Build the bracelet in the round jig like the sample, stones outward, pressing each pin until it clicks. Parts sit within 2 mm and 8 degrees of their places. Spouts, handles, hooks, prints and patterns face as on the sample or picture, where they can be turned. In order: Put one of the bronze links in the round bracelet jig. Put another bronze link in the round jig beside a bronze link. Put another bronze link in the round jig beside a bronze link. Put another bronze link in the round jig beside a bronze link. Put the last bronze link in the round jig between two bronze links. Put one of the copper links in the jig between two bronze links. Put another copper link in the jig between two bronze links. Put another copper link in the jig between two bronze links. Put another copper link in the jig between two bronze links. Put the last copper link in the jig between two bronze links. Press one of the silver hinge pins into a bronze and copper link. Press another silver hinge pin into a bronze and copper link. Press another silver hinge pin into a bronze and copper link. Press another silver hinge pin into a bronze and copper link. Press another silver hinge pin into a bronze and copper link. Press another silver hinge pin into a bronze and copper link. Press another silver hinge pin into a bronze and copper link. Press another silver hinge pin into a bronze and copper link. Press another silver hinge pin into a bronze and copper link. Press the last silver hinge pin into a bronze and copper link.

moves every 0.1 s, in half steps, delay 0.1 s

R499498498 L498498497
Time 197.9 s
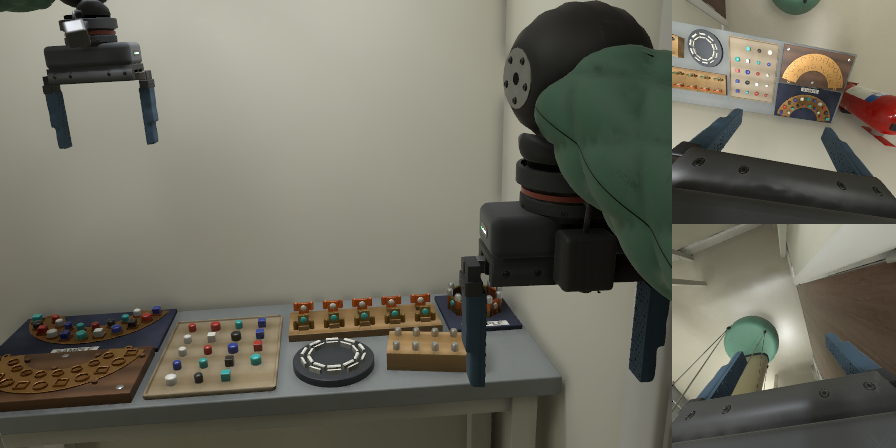C517 R537564346500600500600500497110e553554229 L419532450500600500400500503110e306477393

B502502494
B506507480
B512513461
R496496501 L497498502 B517517447
B520519442
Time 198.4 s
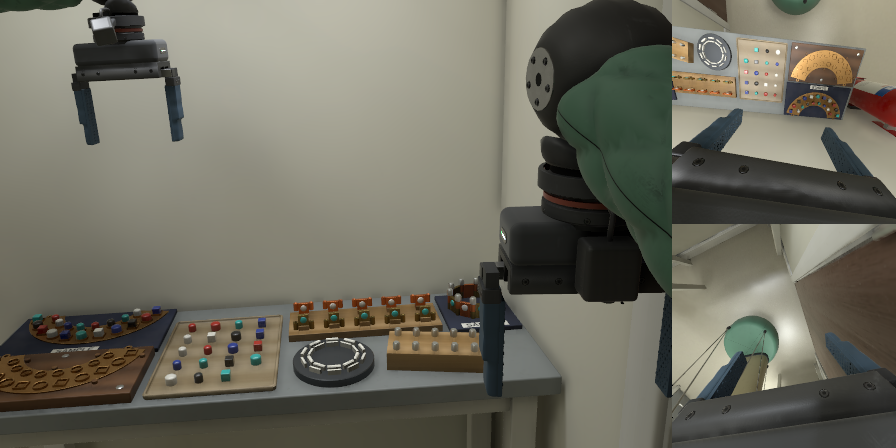C517 R540564341500600500599500489110e548554225 L431532453500600500401500510110e311477403

B518518445
B514514456
B509508472
hold
hold
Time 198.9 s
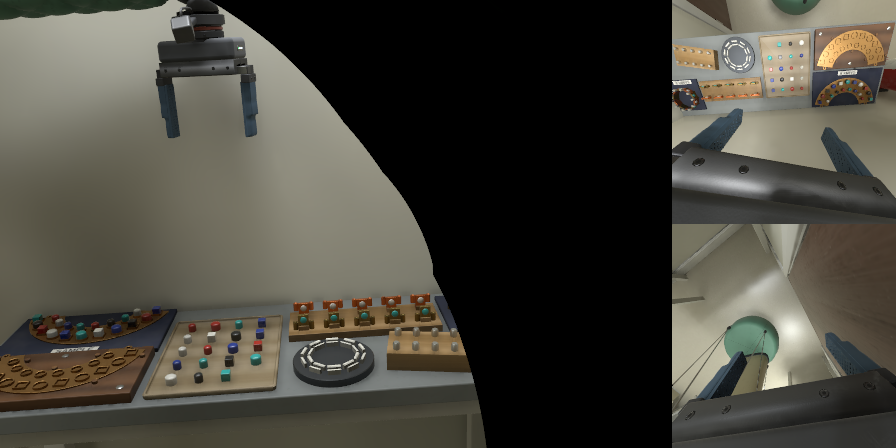C517 R544564332500600500597500474110e533554213 L453533460500600500403500525110e330477430

hold
hold
hold
hold
hold
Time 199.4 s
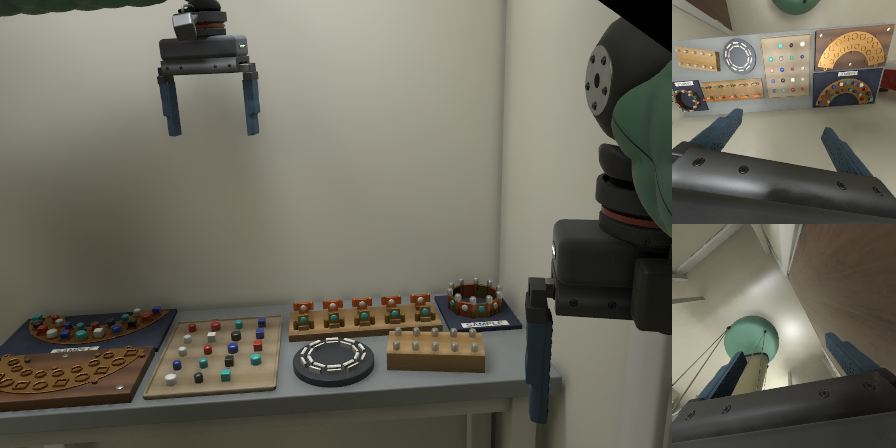C517 R544564332500600500597500474110e533554214 L453532459500600500403500525110e330477430

hold
hold
L499502496500494500460
L506512498502484499460
L519532497502462499460
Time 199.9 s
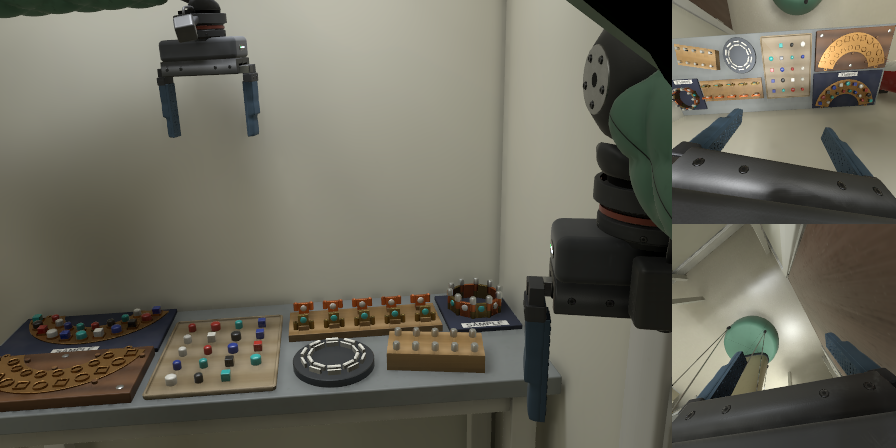C517 R544564331500600500597500474110e533554213 L453533459500600500403500522110e330477430

R498498501 L531552496500438500460
L543570493500416500460
L551580493500404500460
L554586491502398499460
L552586492502396499480
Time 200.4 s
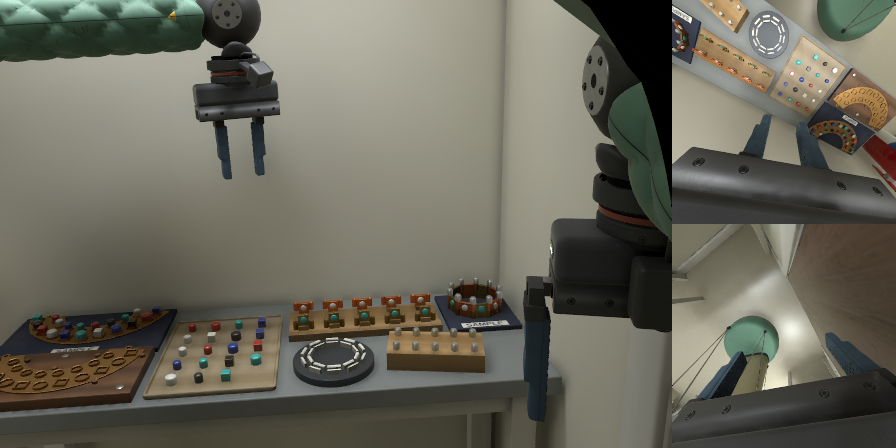C517 R544564332500600500597500474110e533554214 L464550458500600500410499457025e340488429

L551586491502396499500
L549584492502400499500
L548588493502406499500e565578467
L542586494502418499500
L530582495502438499500
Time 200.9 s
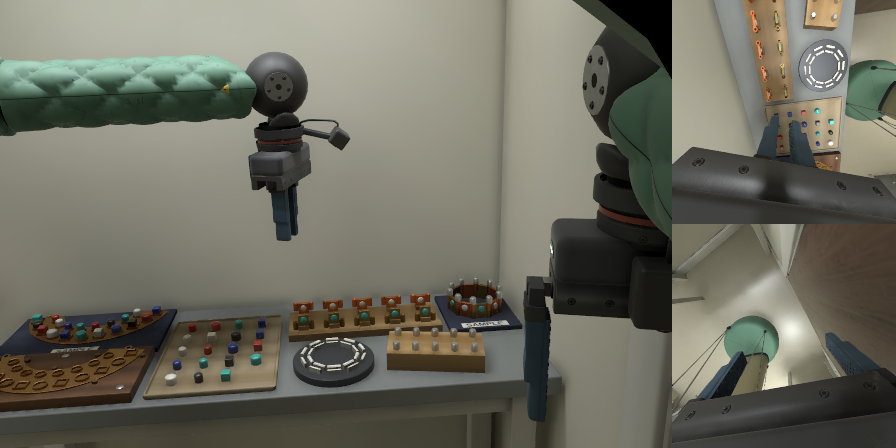C517 R544564332500600500597500474110e533554214 L477573457499600500476500403016e355507422

L519578497502454499500
L511562498502474499500
L502546499502488499500
L499526498
L499512498
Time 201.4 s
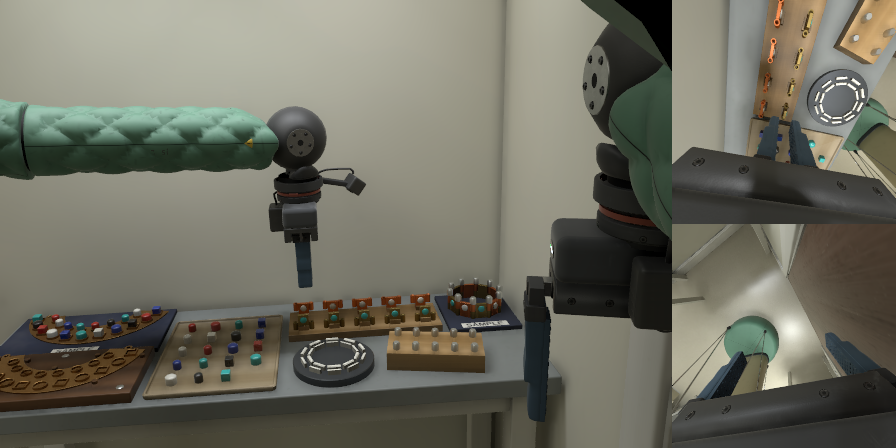C517 R544564332500600500597500474110e533554214 L482590456500600500506500400016e363518417

hold
hold
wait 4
L496496498
L496494498
L496494498
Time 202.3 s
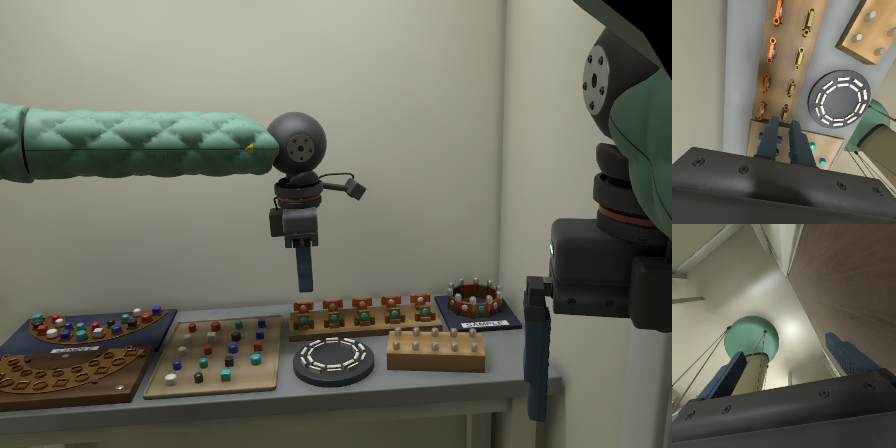C517 R544564332500600500597500474110e533554214 L482591456500600501505501400016e363519416

L496494498
hold
hold
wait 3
L496502498
L495508496
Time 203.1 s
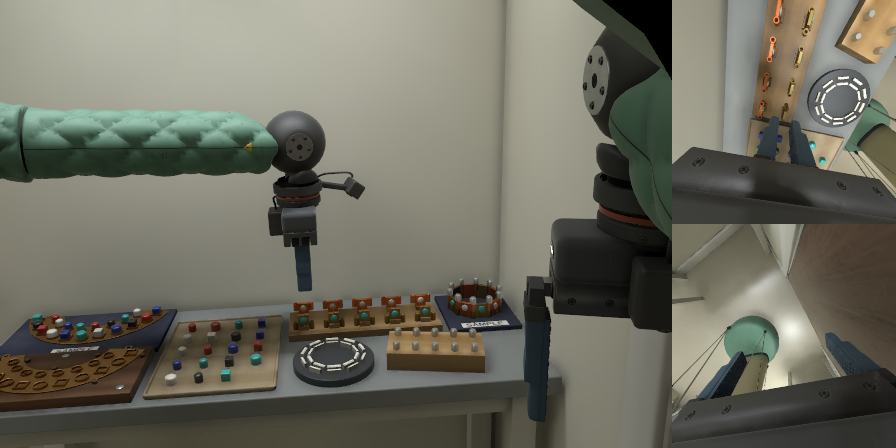C517 R544564332500600500597500474110e533554214 L482591456500600501505501400016e363518416

L492520495
L491532497
L492542495
L495542496499502498500
L495534496
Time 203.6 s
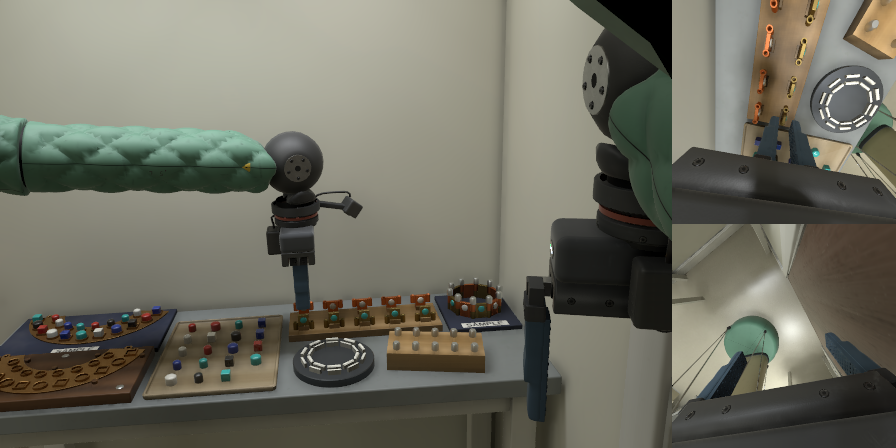C517 R544564332500600500597500474110e533554214 L480599456500600500505500400016e363521415

L496526498500500500500
L497514499
L499506498
hold
hold
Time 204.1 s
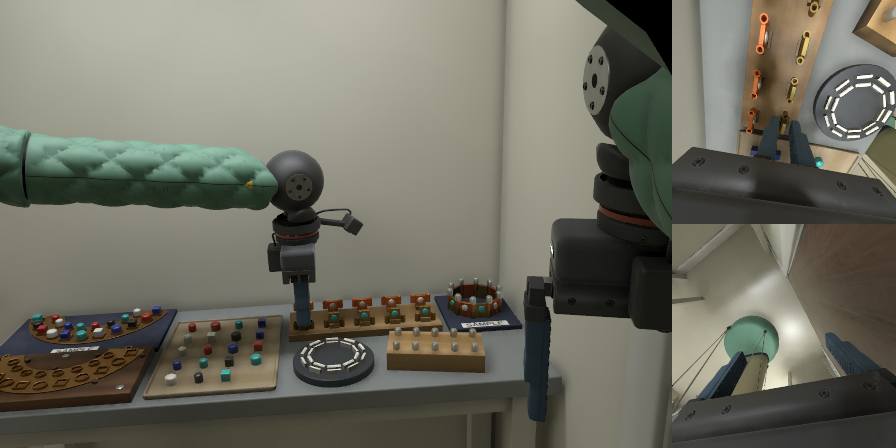C517 R544564332500600500597500474110e533554214 L480605455500600500505500400016e364523413

L497496499500500500484
hold
hold
hold
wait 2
L497488499
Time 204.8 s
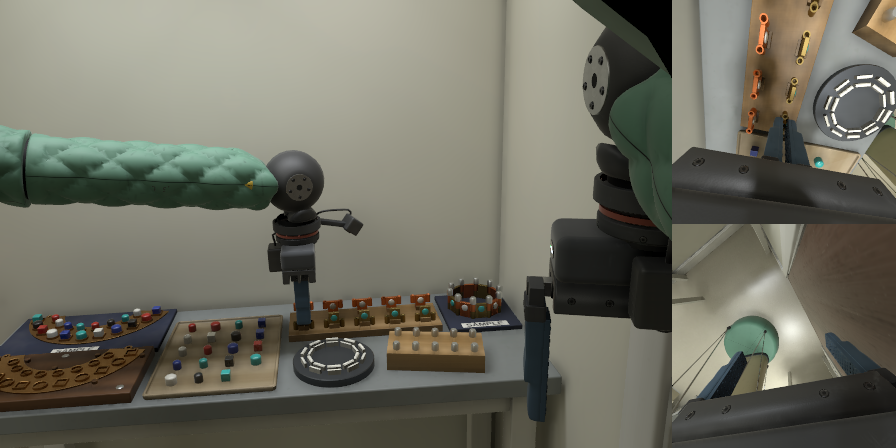C517 R544564332500600500597500474110e533554214 L480604455500600500505500400006e364523413

L498476497
L501460490
L506454477
L516462451e507506496
L526478423
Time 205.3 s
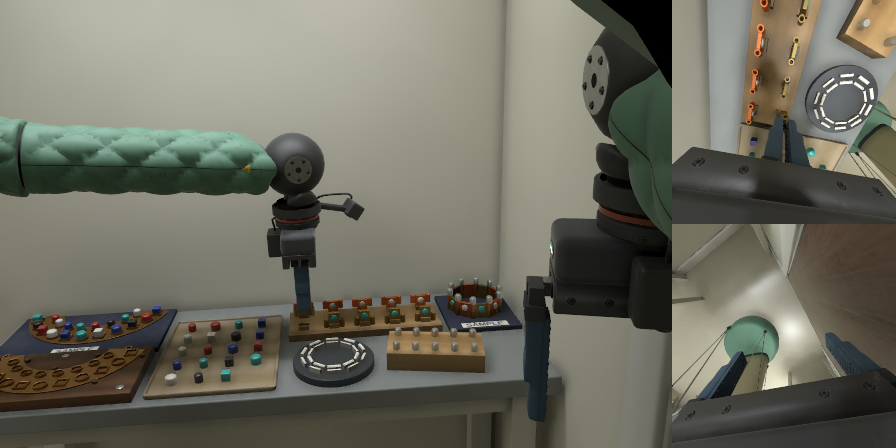C517 R544564332500600500597500474110e533554214 L481597452500600500505500400006e362521414

L533492404
L535494401
L532498405
L525500421
L517506446
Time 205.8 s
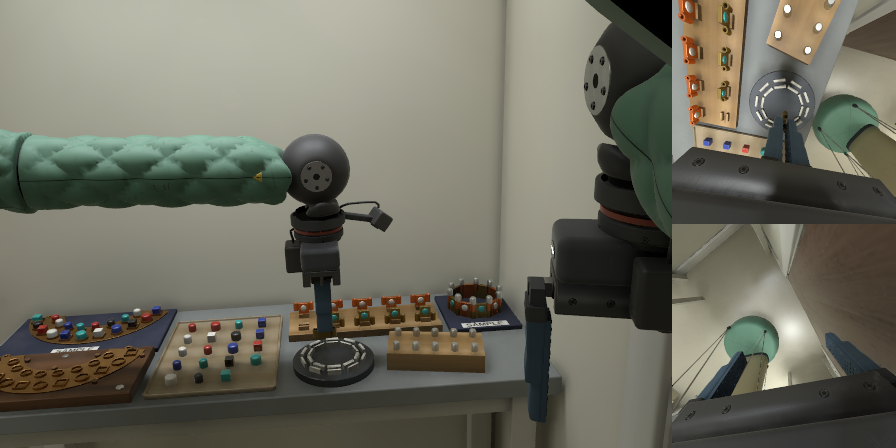C517 R544564331500600500597500474110e533554214 L490596429500600500505500400006e366526411

L510508467
L504508483
L498504494
hold
hold
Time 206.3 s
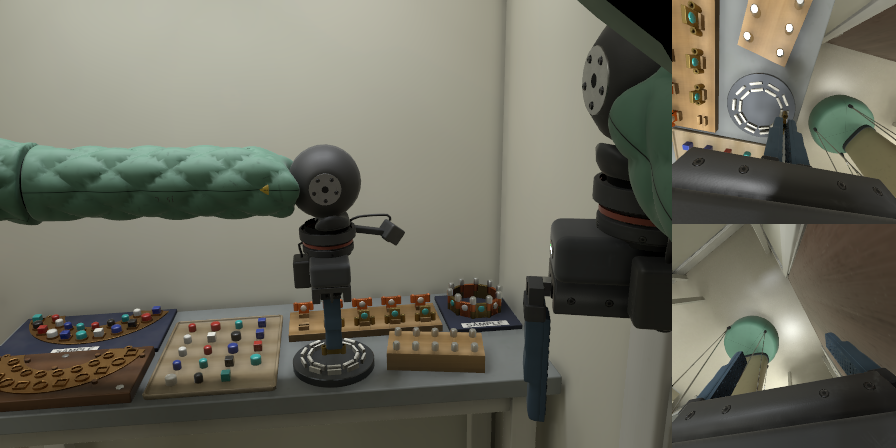C517 R544564332500600500597500474110e533554214 L492598423500600500505500400006e368529409

hold
L499498498
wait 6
L496498498
L496502498
L496508498
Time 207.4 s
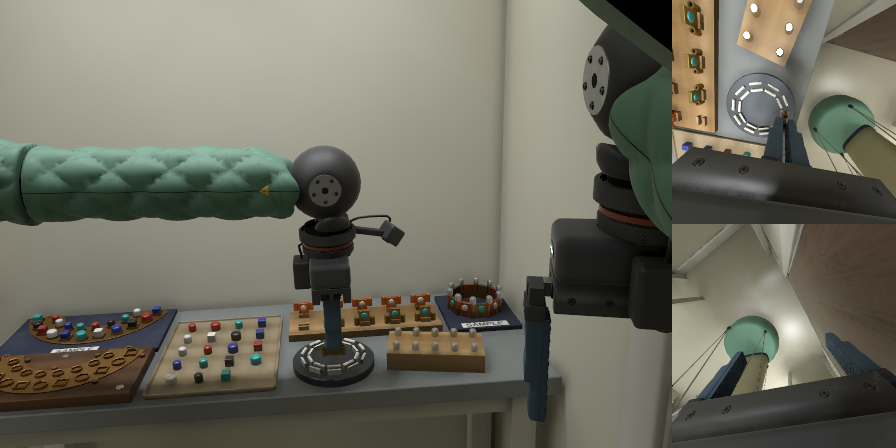C517 R544564332500600500597500474110e533554214 L492598423500600500505500400006e368529409

L496514498
L496520498
L499520498
L499516498
L499510498
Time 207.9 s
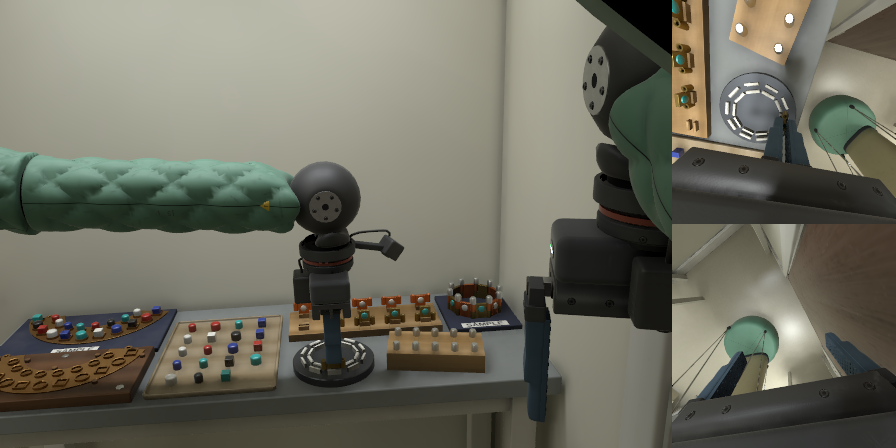C517 R544564332500600500597500474110e533554214 L492603423500600500505500400006e368530407

L497506499
hold
hold
L497500499502500499510
hold
L497500499500500500500
